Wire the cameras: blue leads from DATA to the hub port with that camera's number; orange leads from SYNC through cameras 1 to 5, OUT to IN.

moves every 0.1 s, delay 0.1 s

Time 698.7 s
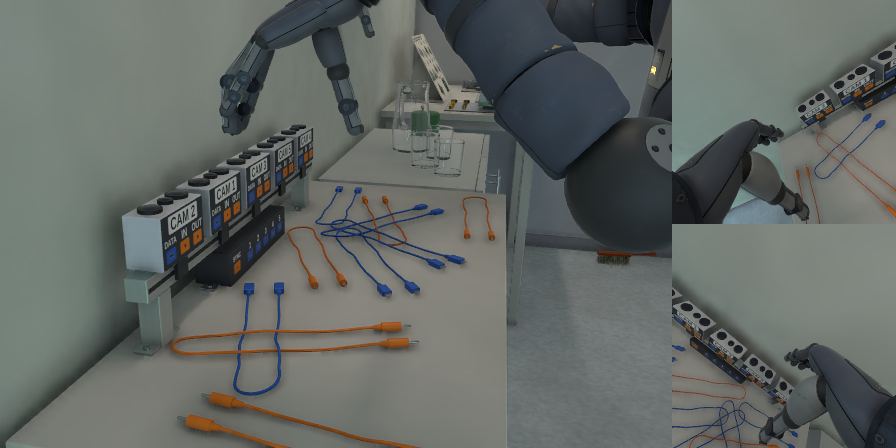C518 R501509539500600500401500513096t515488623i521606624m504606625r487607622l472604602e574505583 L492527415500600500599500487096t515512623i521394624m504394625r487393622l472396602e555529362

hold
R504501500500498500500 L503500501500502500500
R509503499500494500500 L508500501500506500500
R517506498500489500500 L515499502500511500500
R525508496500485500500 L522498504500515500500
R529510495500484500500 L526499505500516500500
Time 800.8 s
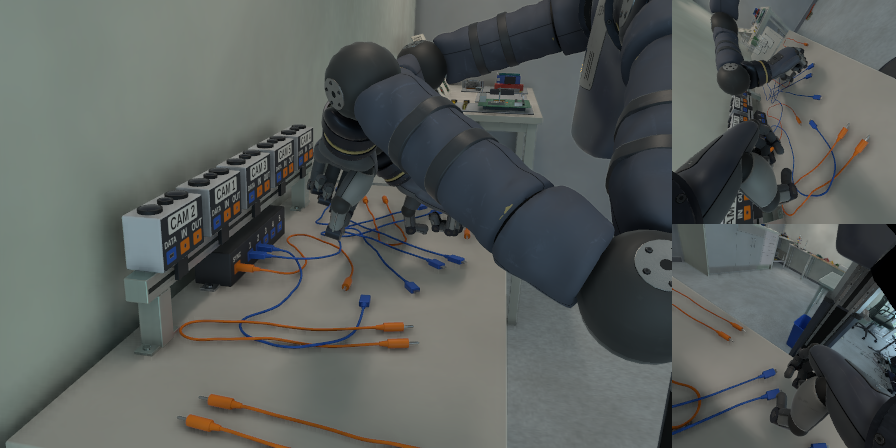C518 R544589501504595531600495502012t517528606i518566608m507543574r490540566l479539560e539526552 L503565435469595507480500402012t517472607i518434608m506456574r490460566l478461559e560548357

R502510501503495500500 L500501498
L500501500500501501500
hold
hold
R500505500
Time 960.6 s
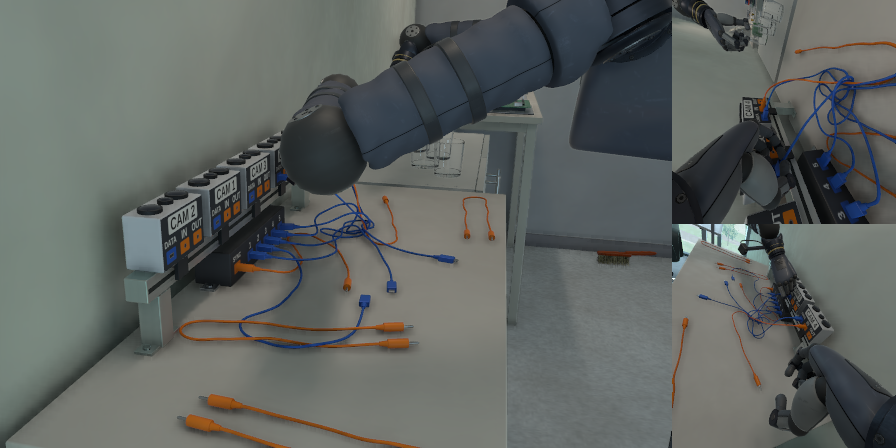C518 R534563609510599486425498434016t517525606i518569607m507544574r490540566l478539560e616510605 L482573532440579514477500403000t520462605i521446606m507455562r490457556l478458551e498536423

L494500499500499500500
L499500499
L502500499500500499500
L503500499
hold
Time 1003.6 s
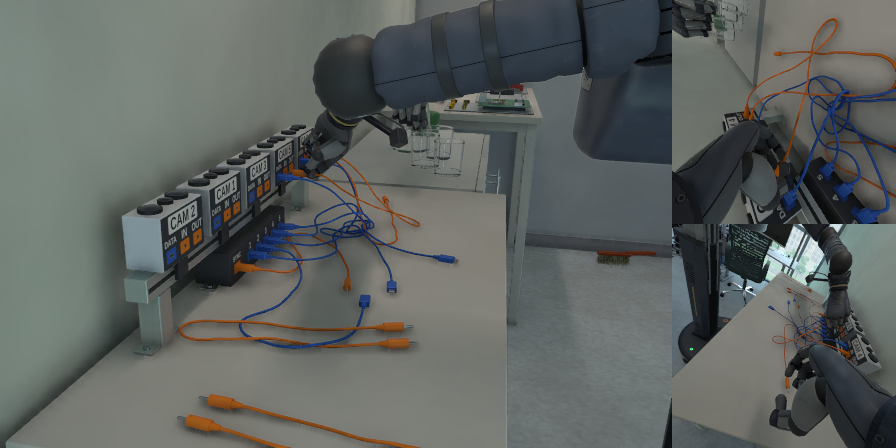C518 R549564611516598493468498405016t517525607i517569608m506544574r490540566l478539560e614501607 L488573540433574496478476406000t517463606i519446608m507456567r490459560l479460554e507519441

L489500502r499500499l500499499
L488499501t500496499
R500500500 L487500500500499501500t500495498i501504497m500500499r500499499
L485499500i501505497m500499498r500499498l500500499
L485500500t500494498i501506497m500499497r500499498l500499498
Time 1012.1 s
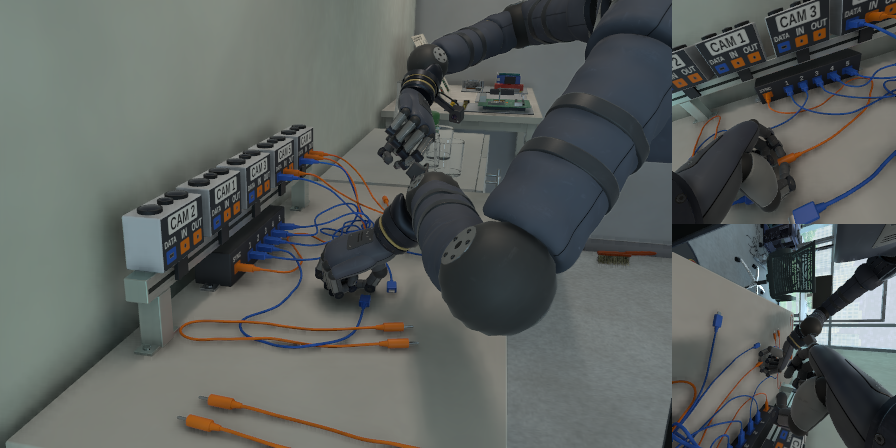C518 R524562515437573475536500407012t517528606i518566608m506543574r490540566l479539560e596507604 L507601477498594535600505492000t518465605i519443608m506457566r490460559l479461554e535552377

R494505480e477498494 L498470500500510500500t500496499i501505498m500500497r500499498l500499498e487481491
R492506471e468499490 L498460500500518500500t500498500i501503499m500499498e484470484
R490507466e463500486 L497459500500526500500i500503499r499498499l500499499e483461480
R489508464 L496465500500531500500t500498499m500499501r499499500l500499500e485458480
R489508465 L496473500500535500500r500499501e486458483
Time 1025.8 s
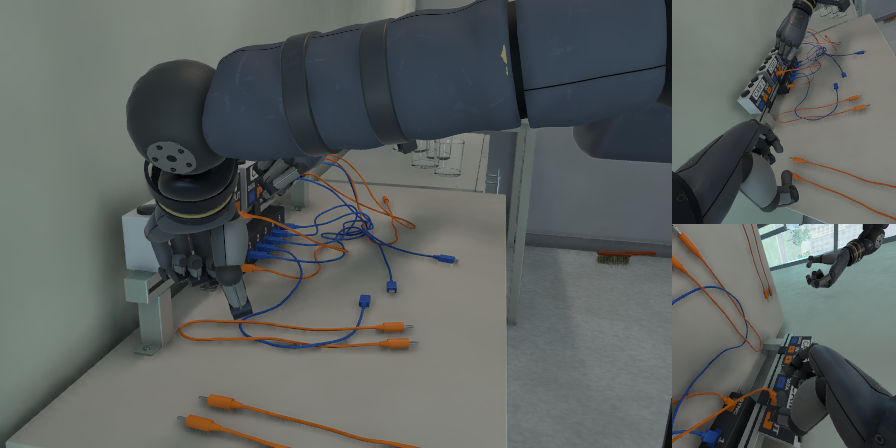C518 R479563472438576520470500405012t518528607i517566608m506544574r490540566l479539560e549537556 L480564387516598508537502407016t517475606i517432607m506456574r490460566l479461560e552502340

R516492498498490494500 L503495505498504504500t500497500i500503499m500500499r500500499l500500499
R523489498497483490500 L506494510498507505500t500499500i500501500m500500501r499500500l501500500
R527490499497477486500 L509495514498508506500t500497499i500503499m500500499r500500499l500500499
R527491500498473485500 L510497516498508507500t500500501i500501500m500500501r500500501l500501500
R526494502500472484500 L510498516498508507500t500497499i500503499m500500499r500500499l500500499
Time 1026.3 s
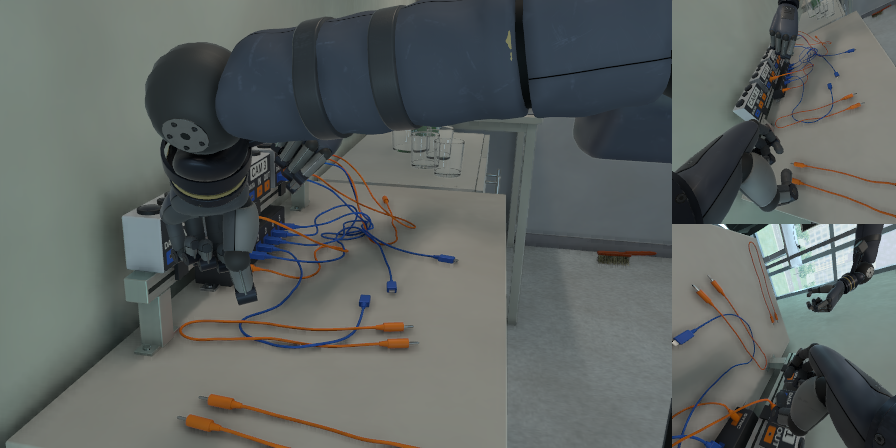C518 R490559471449586501498500400012t518528607i517566608m506544574r490540566l479539560e549529564 L482562391508600504527501404012t517472606i518434607m506456573r490460565l479461559e554500339

R525497502502472483500 L510499517498508507500t500500501i500500501m500500501r500500501l500500501
R524499501503472483500 L510500516499508507500i500499501
R523502501504471483500 L510500516499508507500
R522504502506471484500 L510500517499508507500
R522507502509471485500 L510500518499508506500
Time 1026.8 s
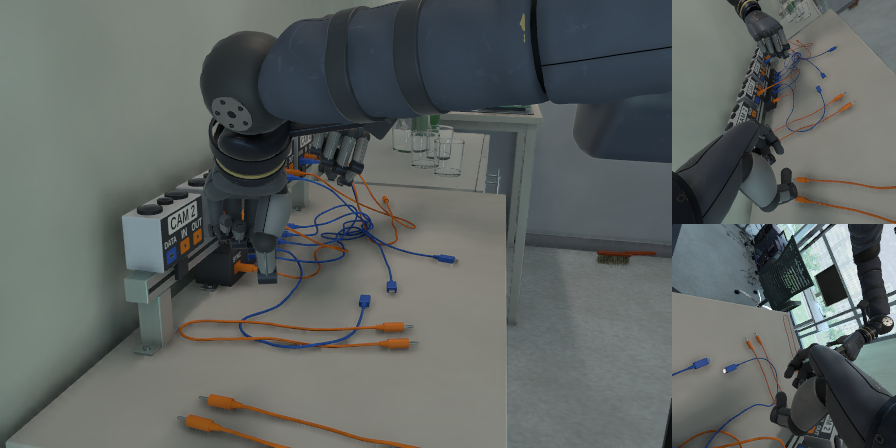C518 R504559471480597487548498412012t518528607i517566608m506544574r490540566l479539560e544525558 L487562400495600500512501401012t517472607i518434608m506456574r490460566l478461560e556499338

R521510502510471486500 L510500517500508506500
R520514502511471487500 L510501517500508507500
R520517503512472489500 L511501516500508507500
R519521502513473490500e489493465 L511501516500508507500
R517525502514473492500e491495463 L510501516500508507500
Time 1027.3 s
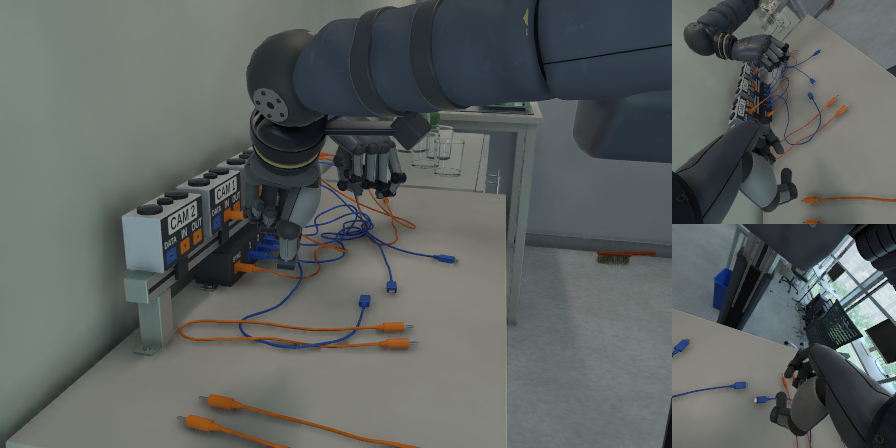C518 R516566473506600503585496448012t518528607i517566608m506544574r490540566l479539560e537522541 L491562409483598501497500400012t517472607i518434608m506456574r490460566l478461560e557499338

R515531502514475494500e495502462 L510501517501508506500
R513537502513477495500e499508463 L510501516501508506500
R510541502511480497500 L510501515501508507500
R507541501509484498500 L509501513501508507500
R505534501506490499500 L506500510501506505500
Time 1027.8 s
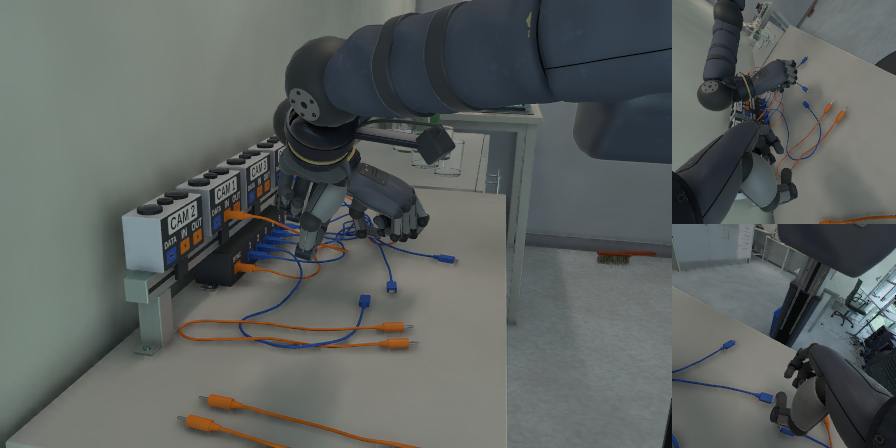C518 R523584475509595529599495486012t518528607i517566608m506544574r490540566l479539560e537527521 L496563418471595505482500402012t517472607i518434608m506456574r490460566l478461560e558499338

R502524501503495500500 L503501506501504504500
R500512500501498501500
R500504500 L501500501500501500500
hold
hold
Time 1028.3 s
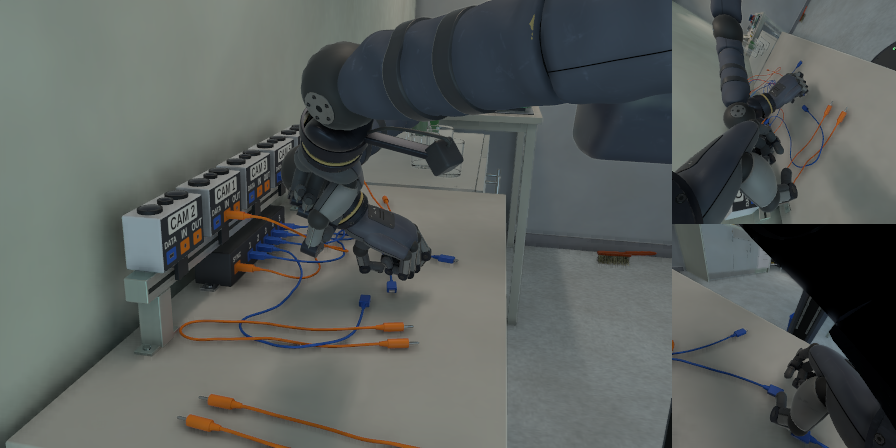C518 R524593476507594534600495493012t518528607i517566608m506544574r490540566l479539560e539530518 L497563420467594508477500403012t517472607i518434608m506456574r490460566l478461560e557499338

R500504501
R500510501500499500500
R501516501 L500500500
R501518500
R500515501
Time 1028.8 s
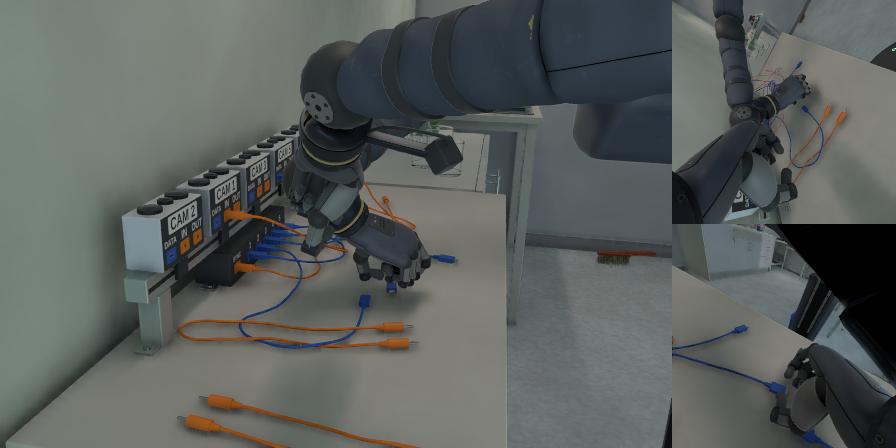C518 R524598476507594534600495494012t518528607i517566608m506544574r490540566l479539560e540532516 L497563420467594508477500403012t517472607i518434608m506456574r490460566l478461560e557499338

R500510501
R500505500
hold
Rt499504501i501495500
hold
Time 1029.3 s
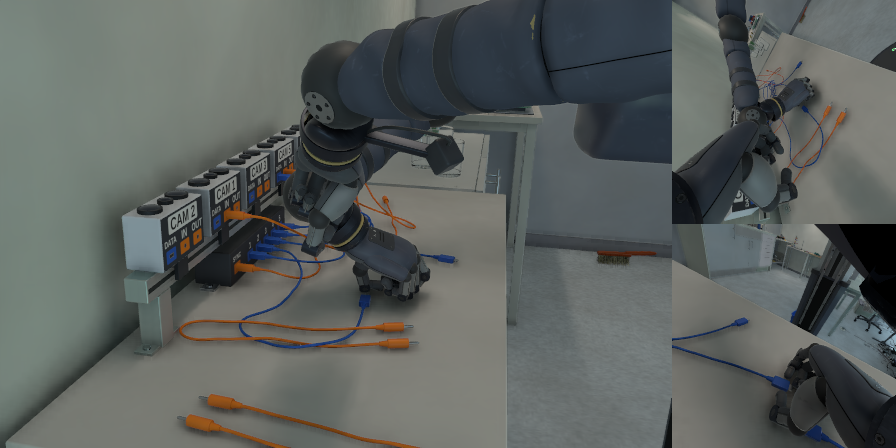C518 R524601476506594534600495494011t519529605i517566608m506544574r490540566l479539560e540533515 L497563420467594508477500403012t517472607i518434608m506456574r490460566l478461560e557499338

Ri500495500
Ri500495500
Ri500495500
Rt498498501i500499500
Rt499501499i501498498m500500498r500501499l500501498
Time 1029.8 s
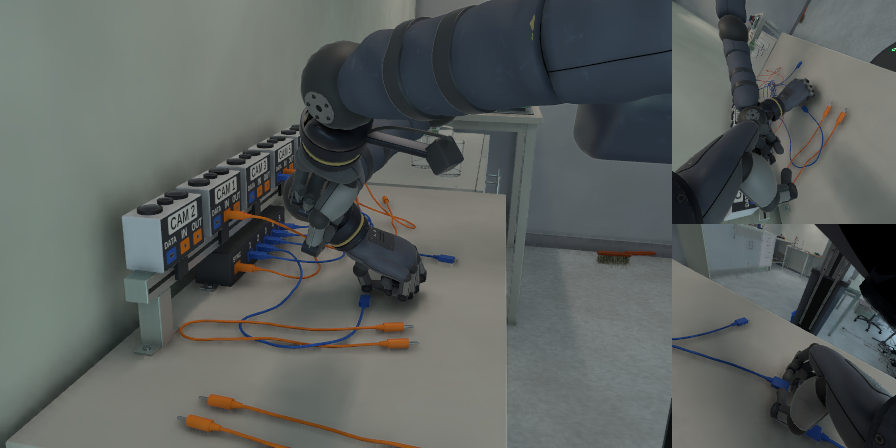C518 R524601476506594534600495494005t519532605i518559608m506544574r490540566l479539560e540533515 L497563420467594508477500403012t517472607i518434608m506456574r490460566l478461560e557499338

Rt499504498i501496497m500500497r500500497l501500497
Rt499505499i501495497m500500497l501500497
Rt499505499i501493497m500500497r500500497l501500497
Rm500500497r500500497
Rm500500497r500500497l500500498
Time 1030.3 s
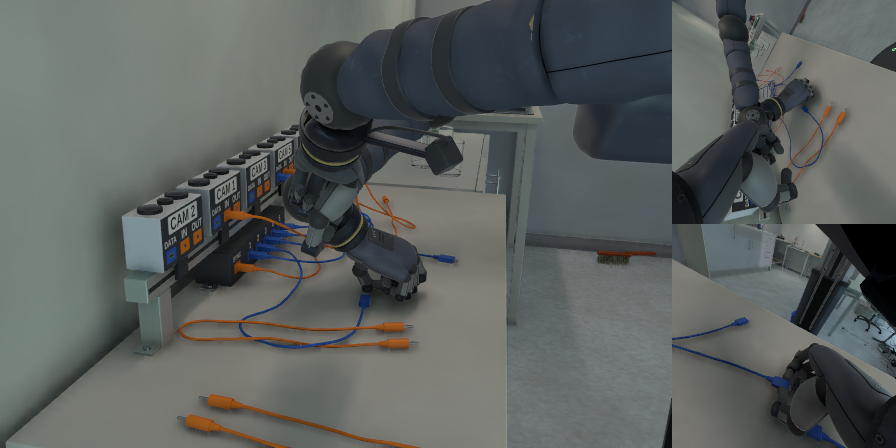C518 R523601476506594534600495494003t519534605i518560607m507544570r490540561l479539555e540533515 L497563420467594508477500403012t517472607i518434608m506456574r490460566l478461560e557499338

R501503501m500500497r500500497l500500498
R501501501 L500500501500501501500
R500492501500504499500m500500497r500501498l500501498 L501501503501503502500
R498482500500511499500e496492512 L502501506502504503500
R495473499500519500500t500503498i501494497m500500497r499501498e494488518 L503502511503506503500
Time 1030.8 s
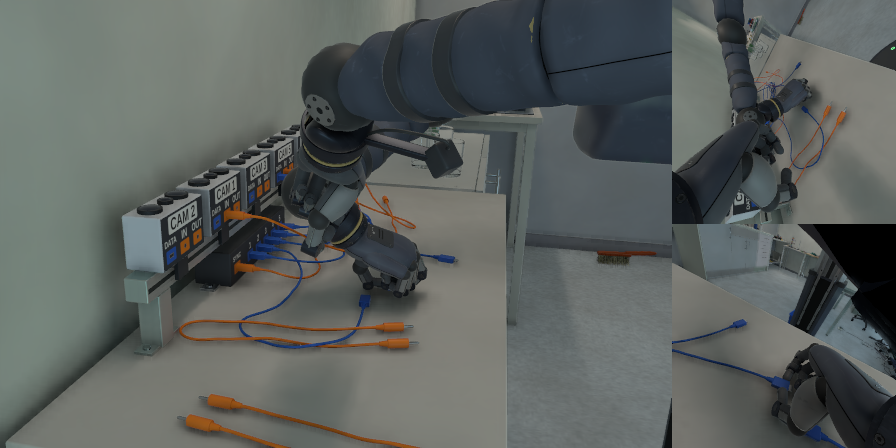C518 R523598476509594533599495487003t519534605i518560608m507544565r491540558l479540552e540532517 L498563421465593510474501404012t517472607i518434608m506456574r490460566l478461560e557499338

R492470497500526500500t500501499i501496498m500501498r499501499l500501499e495489522 L505503515503508504500
R490473496500530500500m500501499r499502500 L505504517503509505500
R489478496500531500500m500500501l500501500 L505504518503508505500
R488481495500532500500t499502499i500495498r500501500 L505503518504508504500
R488484495499533500500t499501499i500496498 L506504519504508504500
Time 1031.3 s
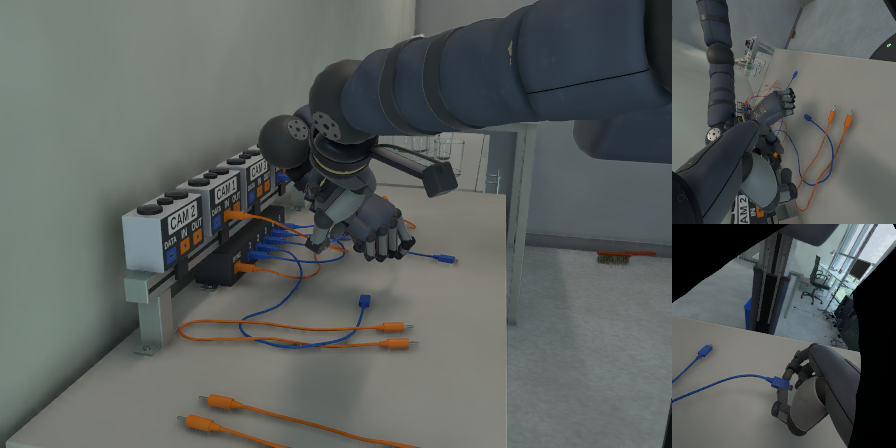C518 R519584473525594524579495438004t519534605i518560608m507544564r490542557l478541552e538529529 L500565431460589521459504409012t517472607i518434608m506456574r490460566l478461560e554502339

R488487495499534500500e503500530 L506504518504508504500
R487489496500534500500r500500501l501499501 L506504518504508504500
R487490496500534500500m500500501 L506504518504507504500e489504505
R488492495500534500500t501501500 L506504518504507504500
R488493495500534500500 L506503518504507504500
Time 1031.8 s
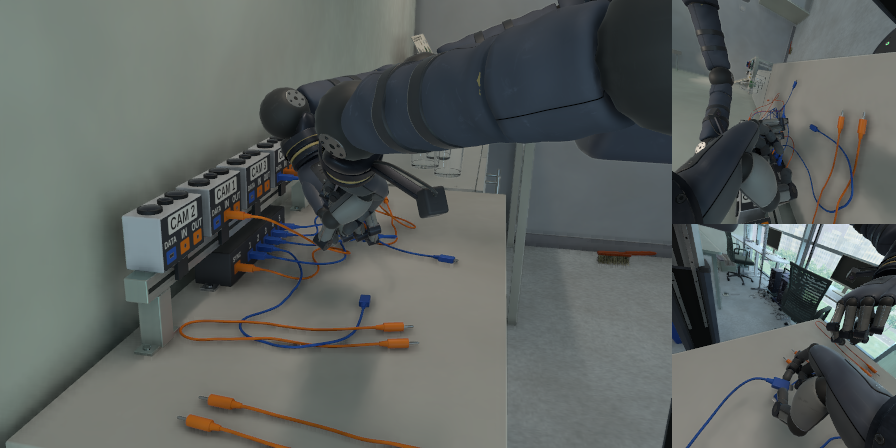C518 R512578470534594505527495404004t518533606i518560608m507544565r490542558l479541553e541530545 L503567441457584534447506416012t517472607i518434608m506456574r490460566l478461560e549505342

R488494495500534500500r500500499 L506504518504508503500
R488496495499534500500e511501528 L506503518505508503500
R488497495499534500500t500501499i501497499 L505504518505507503500
R489498496500534500500 L505504518505507503500
R490500495500534500500r500500501 L506504517505508503500
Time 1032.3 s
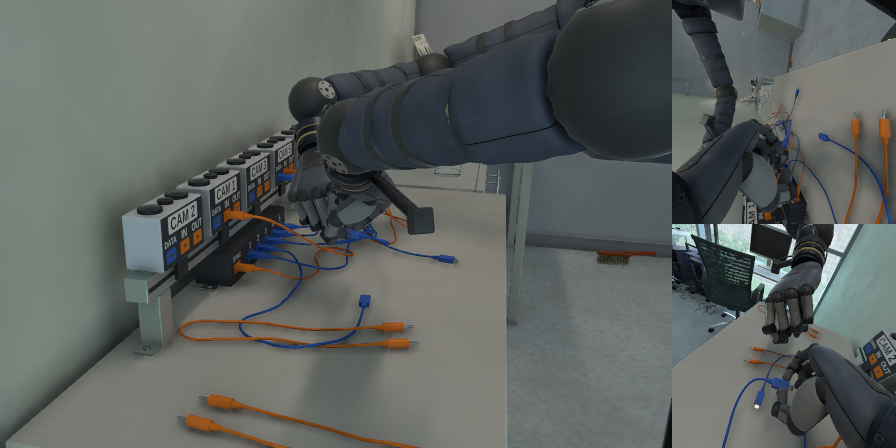C518 R505576466531594484465495406004t519533606i519560608m507544566r490542558l479541553e547530559 L506568451458578546435510425012t517472607i518434608m506456574r490460566l478461560e543510345

R491502495500533500500t500502499i500496498 L506504516505508502500
R493503496500530500500t500501499 L504503514504507502500
R495504498499523500500i500497498r500500499 L503502510503506502500
R497504499499516500500 L502501505503504502500
R499503499500508500500e501499502 L501500502
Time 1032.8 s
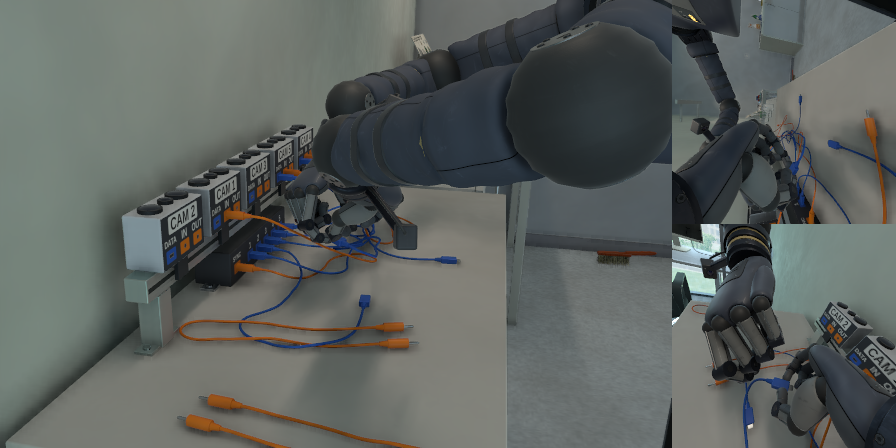C518 R502578464520594471427494432004t519533606i518560608m507544566r490542558l479540553e550530564 L508570458461573557426512434012t517472607i518434608m506456574r490460566l478461560e540514348

R500500499r500500501
L500500500
hold
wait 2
L499503501501500501500
L498507502502500502500
